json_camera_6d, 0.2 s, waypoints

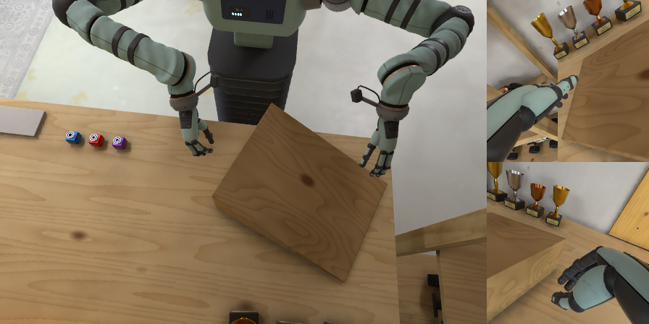R -86 -42 761, 43 42 80, -25 91 -34, 12, tips 13 26 105, 18 51 106, 3 51 106. L 310 -23 757, -15 36 92, -25 -92 31, 10, tips 58 -74 73, 25 -94 100, 4 -98 107. Camera 819, -1 -37 -93
{"right": {"position": [-0.086, -0.042, 0.761], "rotation": [0.867, 0.055, -0.496, -0.252, 0.907, -0.338], "gripper": 0.012, "thumb": [0.013, 0.026, 0.105], "index": [0.018, 0.051, 0.106], "middle": [0.003, 0.051, 0.106]}, "left": {"position": [0.310, -0.023, 0.757], "rotation": [-0.957, 0.180, -0.228, -0.247, -0.917, 0.312], "gripper": 0.010, "thumb": [0.058, -0.074, 0.073], "index": [0.025, -0.094, 0.100], "middle": [0.004, -0.098, 0.107]}}

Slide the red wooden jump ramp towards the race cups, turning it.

{"right": {"position": [-0.090, 0.003, 0.778], "rotation": [0.813, 0.042, -0.580, -0.280, 0.903, -0.327], "gripper": 0.006, "thumb": [0.013, 0.031, 0.104], "index": [0.018, 0.047, 0.105], "middle": [0.003, 0.049, 0.106]}, "left": {"position": [0.317, -0.004, 0.786], "rotation": [-0.932, 0.237, -0.273, -0.316, -0.902, 0.295], "gripper": 0.002, "thumb": [0.057, -0.074, 0.073], "index": [0.024, -0.089, 0.101], "middle": [0.004, -0.092, 0.108]}}
